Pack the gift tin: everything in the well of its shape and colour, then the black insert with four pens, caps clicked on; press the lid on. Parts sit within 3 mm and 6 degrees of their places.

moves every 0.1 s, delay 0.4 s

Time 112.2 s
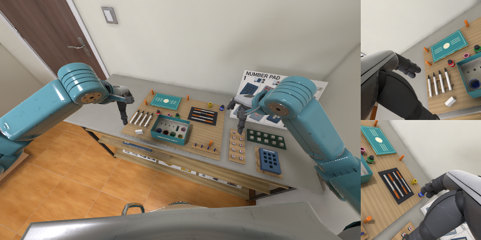C551 R555594328500600500493500600096t515488623i521606624m504606625e609585273 L451590335500600500507500400096t515512623i521394624m504394625e392567276

hold
B502503497
B509510488
B518520477
B527530466
B534537458
B539542451
B541544448
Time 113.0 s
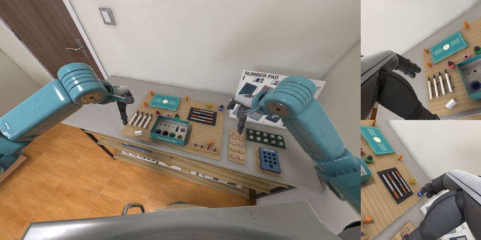C551 R555594329500600500493500600096t515488623i521606624m504606625e608586273 L450590336500600500507500400096t515512623i521394624m504394625e392567277

B542545447
B540543449
B536539454
B530533462
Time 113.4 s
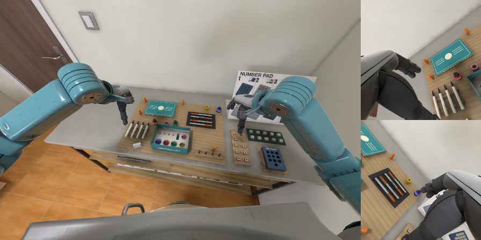C551 R555594329500600500493500600096t515488623i521606624m504606625e609586273 L451590335500600500507500400096t515512623i521394624m504394625e393567276

B523525471
B514515481
B506506492
hold
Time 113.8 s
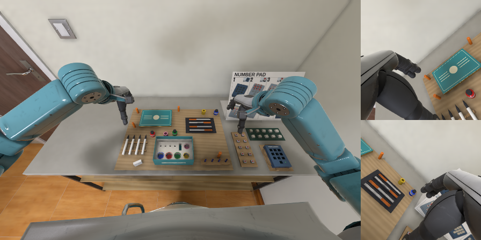C551 R555594328500600500493500600096t515488623i521606624m504606625e610585272 L451591335500600500507500400096t515512623i521394624m504394625e393567276

hold
hold
hold
hold
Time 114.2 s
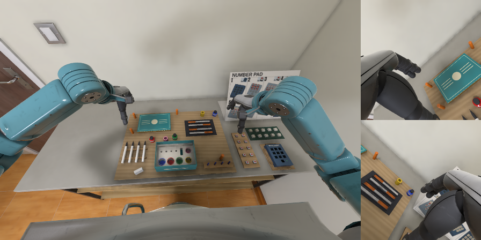C551 R555594328500600500493500600096t515488623i521606624m504606625e609585272 L451590335500600500507500400096t515512623i521394624m504394625e392567276

hold
hold
hold
Li501500500m501500500
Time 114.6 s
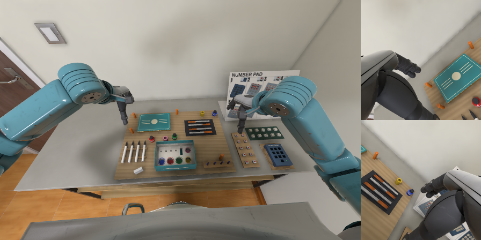C551 R555594328500600500493500600096t515488623i521606624m504606625e609585273 L451590335500600500507500400096t515512623i521394624m504394625e393567276

Li502500500
Lm502500500
Li502500500
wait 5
Ri501500500m501500500
Ri502500500m502500500
hold
hold
hold
Ri501500500
hold
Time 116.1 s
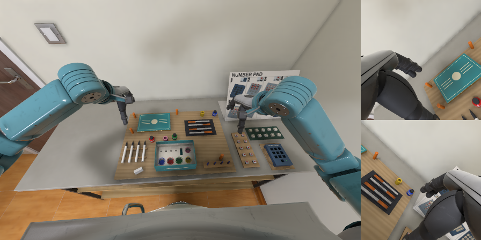C551 R555594328500600500493500600096t515488623i524605624m506606625e609585273 L451590335500600500507500400096t515512623i524395624m506394625e392567276

R500500500500499500500t500502501i500494501m500497500 L500500500500501500500t500498501i500506501m500503500
R501501501501496500500t500508501i500489501m500492500 L498501499501504500500t500492501i500511501m500508500
R502501501501492500500t500512501i500486501m500488500 L495502498501508500500t500488501i500514501m500512500
R502501501502488501500t500513501i500488500m500488500 L493503496502513500500t500487501i500512500m500512500
R502502502502484501500i500489500m500488500 L491504496502516499500i500511500m500512500
R504503502502482501500t500505499i500489500m500488500 L490504496502518499500t500495499i500511500m500512500
R504503502502482501500t500503498i500489500m501488500 L490504496502519499500t500497498i500511500m500512500
R503503502502481501500t500507499i500489500m501488500 L490504496502519499500t500493499i500511500m500512500
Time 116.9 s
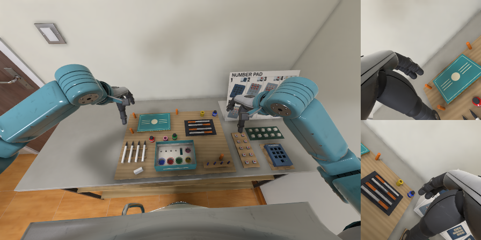C551 R556594329500600501485499599084t515496624i524593626m506597625e612584270 L449591335500600501499501400084t515504624i524407626m506403625e389567272

R503503503502481501500t500511500i500495500m500488500 L489504496502518499500t500489500i500505500m500512500
R504503503503482501500t500511500i500495500m500495500 L489504496503518499500t500489500i500505500m500505500
R504503502502482502500t500511500m500496500 L490504495503519499500t500489500m500504500
R504502502502482502500t500503499i500496499m500497499 L490504495502519499500t500497499i500504499m500503499
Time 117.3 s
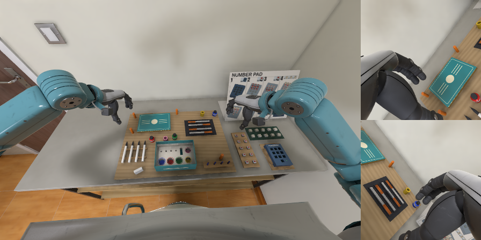C551 R557595330498600504460496591061t515505625i524579626m506582625e618581264 L445593333502600504472504404061t515495625i524421626m506418625e381564263

R504503503502481502500t501515497i499490498m500490497 L489505496501518498500t501485497i499510498m500510497
R504503503502481502500t500502500i500499500m500499500 L489505497501518498500t500498500i500501500m500501500
R504502503501482502500t500507500i500498500m500498500 L489504496502519498500t500493500i500502500m500502500
R504502503501482502500t499497502i501505501m500504502 L490504496502519498500t499503502i501495501m500495502
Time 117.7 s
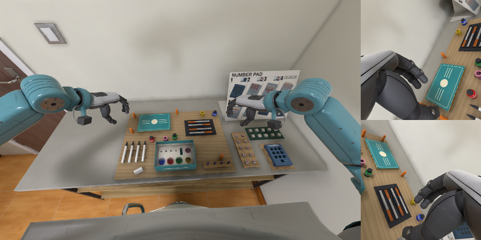C551 R558596331495600506436492577041t515517624i524573626m507574625e622578261 L441594331504600507447508416041t515483624i524427626m506426625e376560255

R503503503501482502500 L489504496502519498500t499502501
R503503503501481502500t500497500 L489505496501519498500
R504503503501481502500 L489505496501519498500i500499500m500499500
R504503503501482502500m500501500 L490504497501519498500
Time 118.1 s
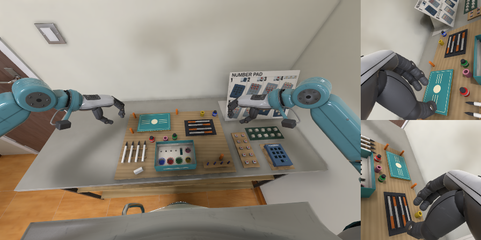C551 R560597332490599506418488556031t516524624i523569625m507570625e622577262 L437596330509599508427512433030t516476624i524431625m506430624e374559252

R504503503501482502500 L490504497501518498500
R503503503501482502500 L490504497501518498500
R502502503501483502500 L490504497501517498500
R502501503500486502500 L493502498501514499500
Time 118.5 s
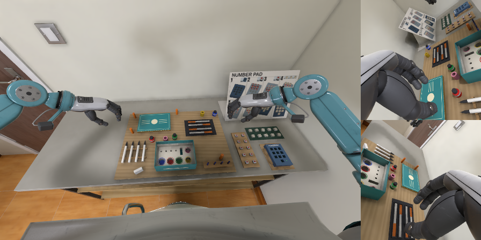C551 R561599333485599504406484532035t515521624i524572625m507572626e620577266 L432598328515599507412516456036t515479625i524428625m506427625e375560252

R502501501500490501500 L495502498500510499500
hold
R500501500500499500500 L499500499500502500500
L500500500
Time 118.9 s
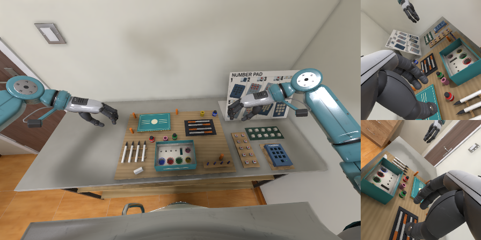C551 R562599334481598501402481507036t515521624i524572625m507572626e616578273 L429599326519598504404520480036t515479625i524428625m506427625e377563256

hold
hold
hold
R500502500 L500502500
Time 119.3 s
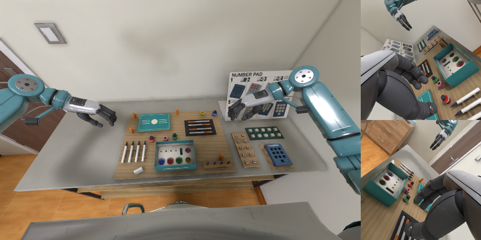C551 R562600335480598500402480500036t515521624i524572625m507572626e615578274 L428600326520598503403520487036t515479625i524428625m506427625e378563257

R501508500e499510501 L500508500e501512500
R500516500e499519502 L500516500e502525500
R500523501e499525502 L500524500499500500500e503534501
R500527501e499526501 L500527501e504535501
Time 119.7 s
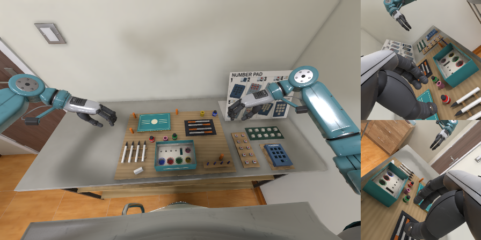C551 R562600335480598500402480501036t515521624i524572625m507572626e615578274 L428600326520598503403520487036t515479625i524428625m506427625e378563257

R500527500e500525500 L500526500e503533500
R500524500e501523501 L500524500e502529500
R501520500e501522501 L500521500e501527501
R500520500e502521501 L500520500e501526501
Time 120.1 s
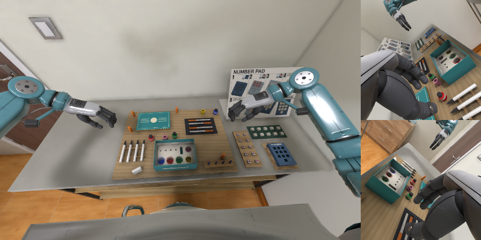C551 R563601333480598500402480501036t515521624i524572625m507572626e615579272 L428601324520598502403520487036t515479625i524428625m506427625e379568255

R500520500499500500500e502521502 L500520500e500525501
R500521500e502522502 L500521500e500527501
R500518500500500500500e503522502 L500518500e500528501
R500512499e503518502 L500512500e500524501
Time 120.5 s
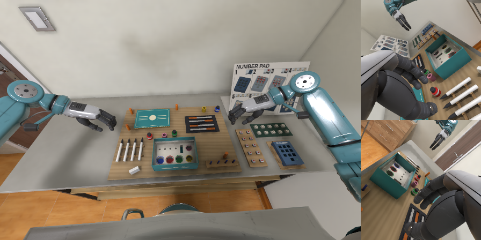C551 R563602330480598500402480501036t515521624i524572625m507572626e616580269 L428602321520598502403520487036t515479625i524428625m506427625e380571253

Le501514501
L500500499
hold
R500501500
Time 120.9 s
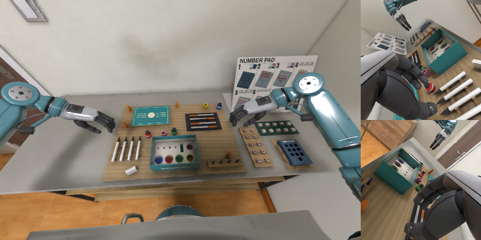C551 R563600327480598500402480501036t515521624i524572625m507572626e617579267 L428600318520598502403520487036t515479625i524428625m506427625e380572250

hold
L501501500t500495500i500503500m500503500
L504500496501504501500t500494500i500505500m500505500
L507500492501509502500
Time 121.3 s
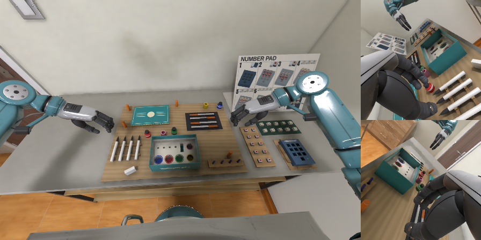C551 R563599327480598500402480501036t515521624i524572625m507572626e617579267 L428599318520598502403520487036t515479625i524428625m506427625e380573250

L510500488500513502500t500496499i500501500m500502500
L513500485500516503500t501489497i499505499m500505498
L514500484500518503500t500500499i500501500m500502500
L515500484500518503500t500502500
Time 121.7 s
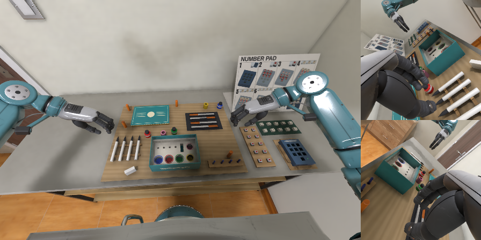C551 R563599327480598500402480501036t515521624i524572625m507572626e617579267 L430599316519598502402519493027t515474625i524432625m506432625e381573251

L515500483500518503500
L515500483501519503500t500503501
L515500483501518503500t500501501
L515501483501518503500
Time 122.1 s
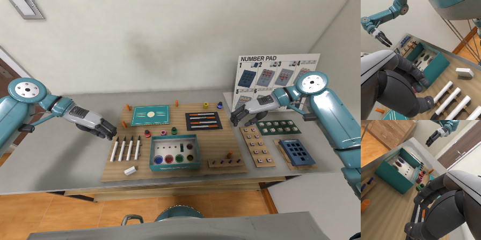C551 R563599327480598500402480501036t515521624i524572625m507572626e617579267 L435599309515599498403515517021t515470623i524434625m506434625e383574254

L514503484501518502500e506499510
L513505485501518502500e503495510
L512509485502518502500e502494510
L511513487502519502500e503496509
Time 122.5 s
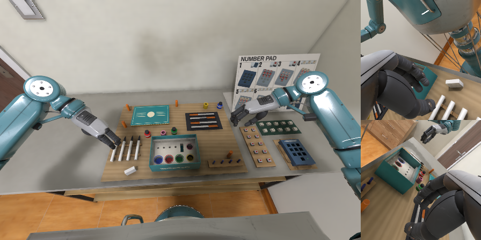C551 R563599327480598500402480501036t515521624i524572625m507572626e617579267 L442599302509600496410510543024t515473624i524434625m506434625e386575259

L511515488502519502500e504496510
L511516488502518502500e505497510
L510516488502517502500e505497509
L509514488502516502500e505497509
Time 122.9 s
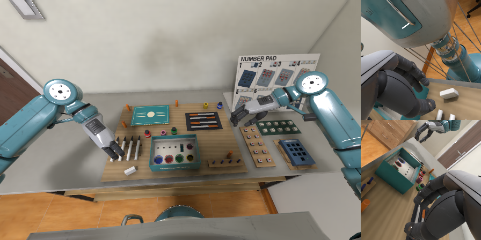C551 R563599327480598500402480501036t515521624i524572625m507572626e617579267 L447603296505600497425505566024t515473625i524434625m506434625e387573263

L507512491502512501500e505500506
L505510494501508501500
L502506497
hold
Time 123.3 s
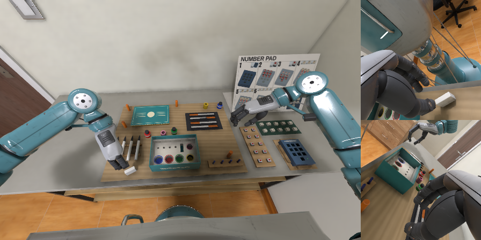C551 R563600327480598500402480501036t515521624i524572625m507572626e617579267 L451610291501600500445501583024t515473625i524434625m506434625e389572267

hold
L500501501
L499509501
L499519500499499500500
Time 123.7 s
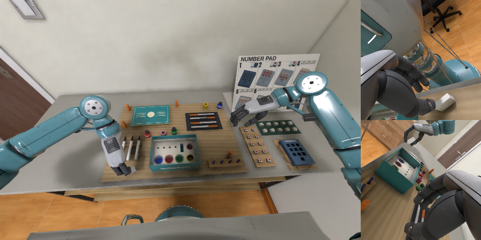C551 R563600327480598500402480501036t515521624i524572625m507572626e617579267 L452613289500600501451500587024t515473625i524434625m506434625e391573268

L499524500
L500524501500499500500
L500522501
L500518500
L500511500
